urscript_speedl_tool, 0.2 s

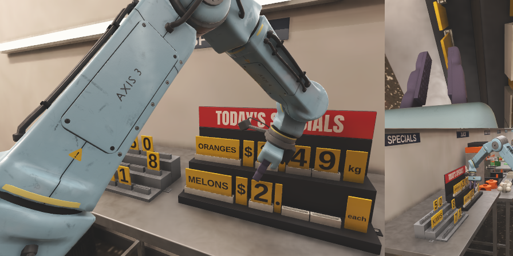R 164 232 505, -37 91 19, 45 0 89, 22. Base. Camera 357, -1 22 98, 100 3 0

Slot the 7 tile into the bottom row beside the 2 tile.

speedl(in_tool([0.172, -0.014, -0.020, 0.00, 0.00, 0.00]), a=5)
rq_move(177)
set_base([0.000, 0.000, 0.00])
